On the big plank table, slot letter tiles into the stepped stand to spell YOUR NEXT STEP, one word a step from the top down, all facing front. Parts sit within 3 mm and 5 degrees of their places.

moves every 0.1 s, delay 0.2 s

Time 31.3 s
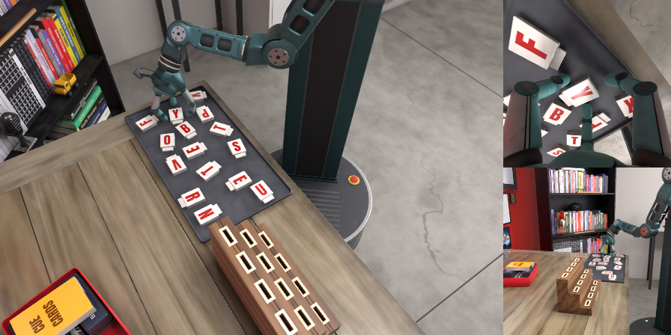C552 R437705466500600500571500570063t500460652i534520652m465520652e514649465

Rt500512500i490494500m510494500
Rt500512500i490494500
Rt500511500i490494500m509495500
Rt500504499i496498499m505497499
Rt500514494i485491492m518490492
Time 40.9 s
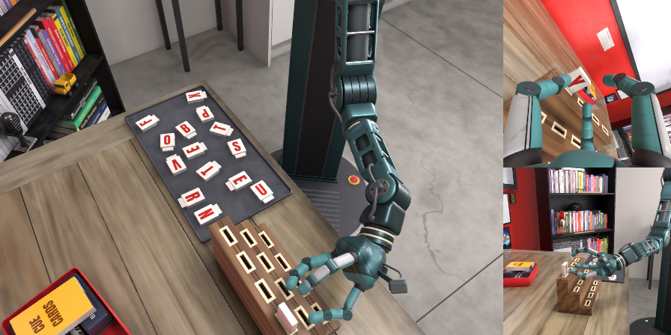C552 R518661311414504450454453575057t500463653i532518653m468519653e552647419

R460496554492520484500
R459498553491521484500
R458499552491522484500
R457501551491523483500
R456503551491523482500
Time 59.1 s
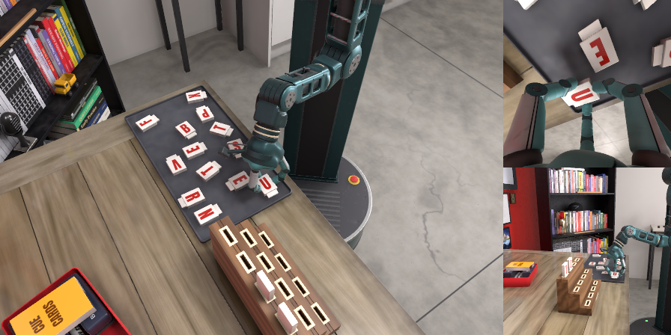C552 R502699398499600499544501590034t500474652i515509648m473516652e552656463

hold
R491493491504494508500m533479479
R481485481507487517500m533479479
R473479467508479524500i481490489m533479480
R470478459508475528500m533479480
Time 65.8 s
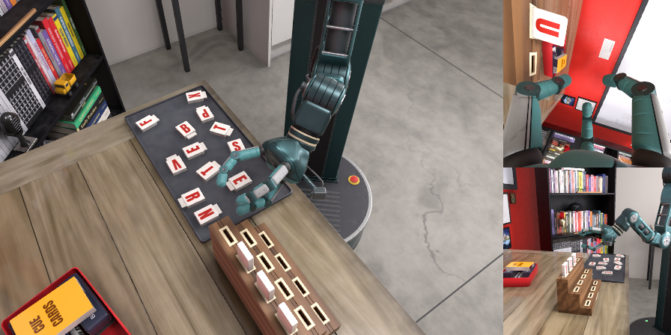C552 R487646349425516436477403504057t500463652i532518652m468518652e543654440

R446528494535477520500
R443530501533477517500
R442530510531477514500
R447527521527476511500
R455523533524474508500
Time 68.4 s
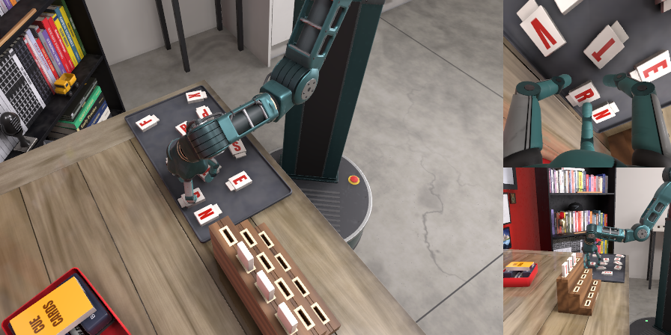C552 R458700396500599511586505450057t500463652i532518652m468518652e519645428

R500507502501500500500
R499506502
R498504504
R497504506m498501501
R497503505
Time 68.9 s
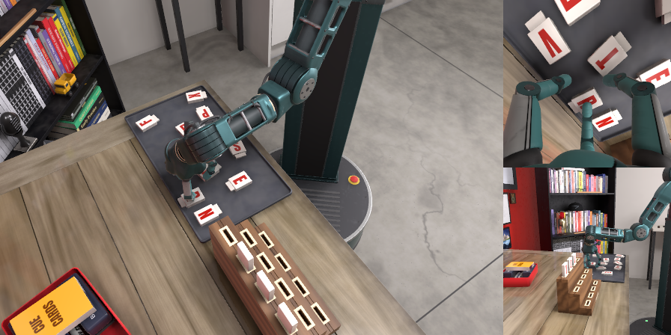C552 R457701397500599513586507450056t500463652i532518652m469518651e519645428

R499498504m497502502
R501493500
R505493490495500500500
R508497481489500500500
R509501483489500500500m501500499
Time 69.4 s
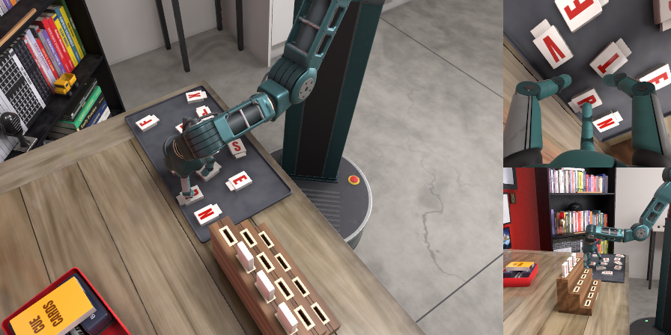C552 R456700398500599513586506450058t500463652i532518652m467519653e518645429

R505502489493500500500
R502501495
hold
hold
R500500500
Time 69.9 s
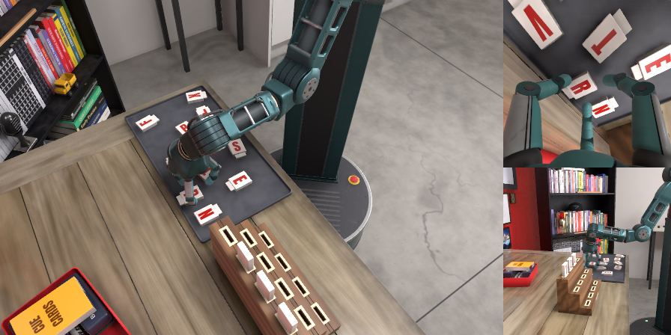C552 R459700392500600500586500450057t500463652i532518652m468519652e521647430

Rt500497500i503502500m498501500
R500503500
R499507500500501500500t500498500
R499511500
R500513500
R500511500
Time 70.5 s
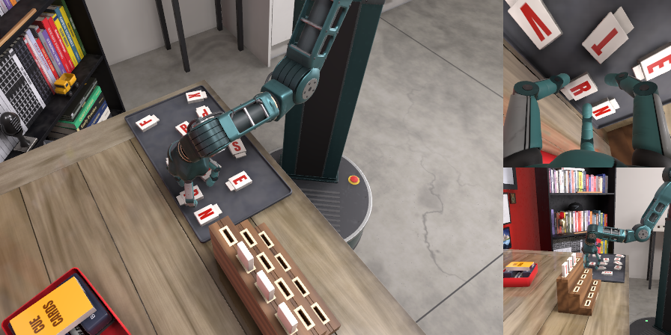C552 R459702392500600500586500449062t500460652i534520652m466519652e520647430

R501508500
hold
hold
R500503500m499501501
R500503500500500500500t500505500i496498501m504498501
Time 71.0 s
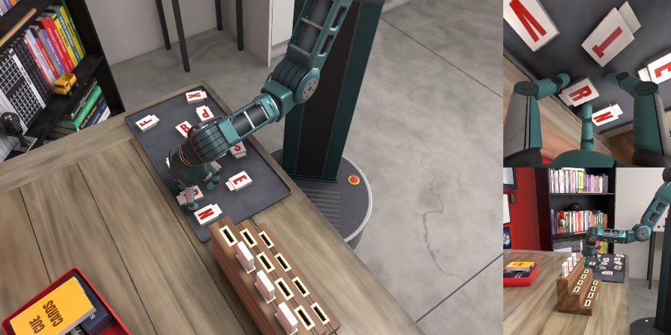C552 R459705392500600500586500449062t500460652i535520652m466519652e520646430

Rt500511500i491495501m509495501
Rt500512500i490494500m510494500
Rt500512500i490494500m511494500
Rt500499500i489494500m501500500
Rt500509496i490494496m513492495
Rt500520491i480488489m526485487
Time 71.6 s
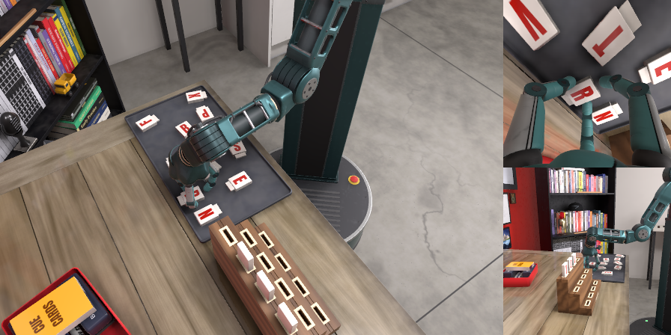C552 R459705391500600499586500449043t500471653i525515652m473516653e520646430

Rt500529486i473485481m535480479
R501499501i477487484
R501493501i479488486
R501485501
R500477500i480488488
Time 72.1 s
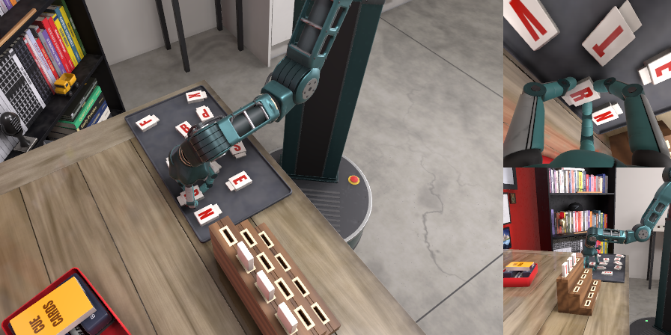C552 R459705392500600500586500449035t500472652i517510649m474515652e520647430

R500479500
hold
R500497500
hold
hold
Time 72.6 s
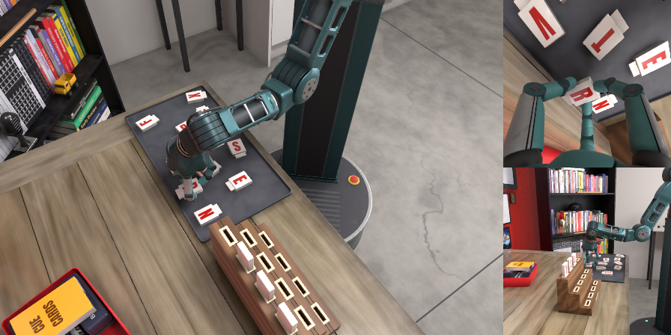C552 R459697392500600500586500449035t500472652i517510649m474515652e520646430

R508493497490502505500
R517485493479505511500i481489488m533480479
R525476491467509514500m533479479
R526470488459512513500m533479479
R518472480454514509500m533479479
R507479472452514505500i481489489m533479479
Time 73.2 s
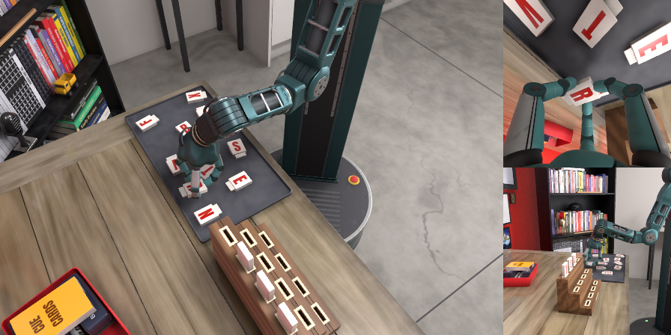C552 R464692388487596475583497444035t500472652i517510649m474515652e530652439

R498485466451514501500m533479479
R495487466451513499500m533479479
R496485472450512497500m533479479
R500483480450510495500m533479479
R508479490450508493500m532479479
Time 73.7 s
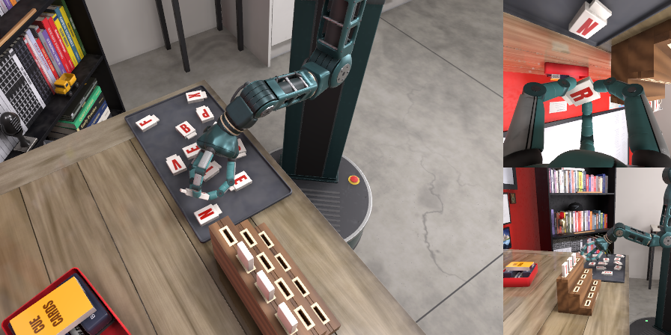C552 R467679371463540416568450447035t500472652i517510649m474515652e547656457

R515477497451506491500t500528486m532478479
R523478502455502489500m532478479
R529479504459498487500i482489489m532478479
R534481501465495485500m532478478
R538484495471493482500m532478478
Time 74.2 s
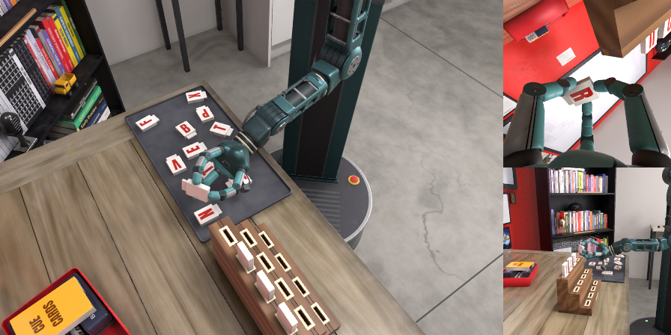C552 R472667368455477414556417492035t500472652i517510649m474515652e553656463

R539486489477491481500i482489490m532478479
R529487483483494481500i482489490m532478479
R515489480490499482500m532478479
R507488479493503483500m532478479
R504489480495503482500m532478479
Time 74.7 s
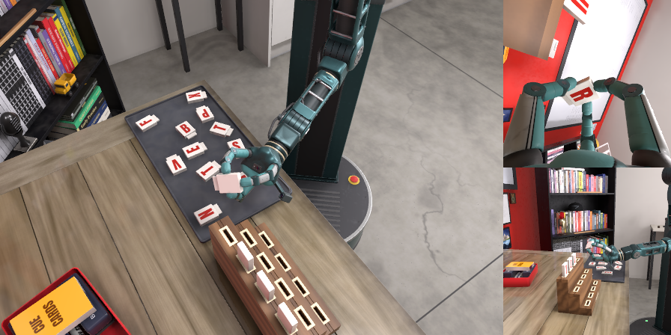C552 R489658365451453427527412539035t500472652i517510649m474515652e555655469

R500488478492505476500i482489490m532478479
R492487476489508466500i482489490m532477479
R489489474485509458500i482489490m532477479
R491495474482506455500i482489490m532477479
R496502478482502460500i482489490m532477479
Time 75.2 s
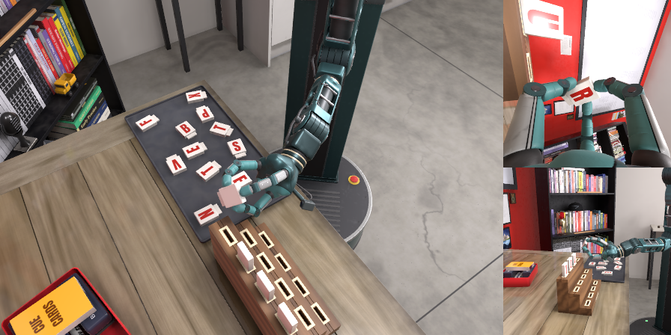C552 R488652354429467438496414551035t500472652i517510649m474515652e549656462

R498505483484500469500i482489490m532477478
R499511490489500480500i482489490m532477478
R500518496494500491500i482489490m532477478
R500518499i483489490m532477478
R500511500i483489490m532477478
